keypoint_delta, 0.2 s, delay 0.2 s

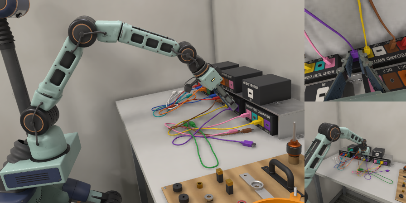R 252 394 1031, 56 82 14, -24 0 97, 19. Base. Camera 444, -4 32 95, 99 14 0

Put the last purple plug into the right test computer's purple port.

R498500499506498486499498515 B500500500
